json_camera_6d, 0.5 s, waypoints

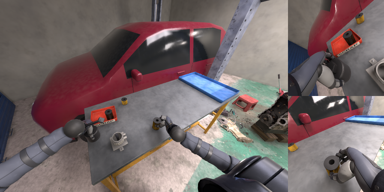R 104 194 694, -58 35 74, 54 -52 66, 45, tips 15 18 124, 22 80 125, 3 76 125, -12 73 122, -27 75 109. L -323 226 599, 0 79 62, 45 55 -70, 69, tips 15 -6 125, 21 -89 125, 5 -91 125, -12 -84 122, -28 -85 109. Base. Camera 656, 0 -79 -62
{"right": {"position": [0.104, 0.194, 0.694], "rotation": [-0.617, -0.778, -0.113, 0.535, -0.521, 0.665], "gripper": 0.045, "thumb": [0.015, 0.018, 0.124], "index": [0.022, 0.080, 0.125], "middle": [0.003, 0.076, 0.125], "ring": [-0.012, 0.073, 0.122], "little": [-0.027, 0.075, 0.109]}, "left": {"position": [-0.323, 0.226, 0.599], "rotation": [0.892, -0.275, 0.358, 0.451, 0.551, -0.702], "gripper": 0.069, "thumb": [0.015, -0.006, 0.125], "index": [0.021, -0.089, 0.125], "middle": [0.005, -0.091, 0.125], "ring": [-0.012, -0.084, 0.122], "little": [-0.028, -0.085, 0.109]}, "base": [0.000, 0.000, 0.000]}

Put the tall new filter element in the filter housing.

{"right": {"position": [0.091, 0.133, 0.640], "rotation": [-0.630, -0.766, -0.130, 0.507, -0.532, 0.679], "gripper": 0.030, "thumb": [0.017, 0.045, 0.118], "index": [0.021, 0.062, 0.122], "middle": [0.004, 0.067, 0.123], "ring": [-0.012, 0.072, 0.122], "little": [-0.027, 0.074, 0.109]}, "left": {"position": [-0.323, 0.226, 0.599], "rotation": [0.892, -0.275, 0.358, 0.451, 0.552, -0.702], "gripper": 0.054, "thumb": [0.018, -0.059, 0.110], "index": [0.020, -0.056, 0.120], "middle": [0.006, -0.070, 0.122], "ring": [-0.011, -0.077, 0.121], "little": [-0.028, -0.085, 0.109]}, "base": [0.000, 0.000, 0.000]}
